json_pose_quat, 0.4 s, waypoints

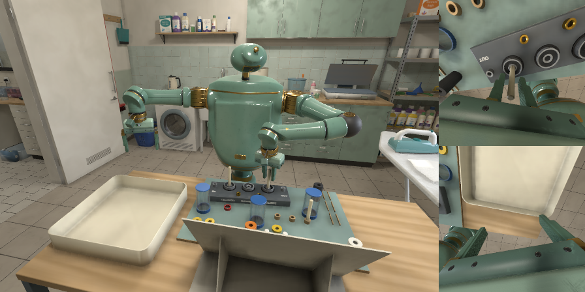R 424 -385 1092, 1 0 -100, 41 -91 1, 110. L 342 148 971, -15 7 -99, -42 -91 0, 28. Base. Camera 1211 116 1479, -90 -19 -40, -21 98 0
{"right": {"position": [0.424, -0.385, 1.092], "rotation": [0.003, 0.978, 0.211, 0.005], "gripper": 0.110}, "left": {"position": [0.342, 0.148, 0.971], "rotation": [0.019, -0.973, 0.216, 0.082], "gripper": 0.028}, "base": [0.000, 0.000, 0.000]}

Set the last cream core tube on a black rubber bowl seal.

{"left": {"position": [0.354, 0.161, 1.051], "rotation": [0.018, -0.973, 0.216, 0.075]}}
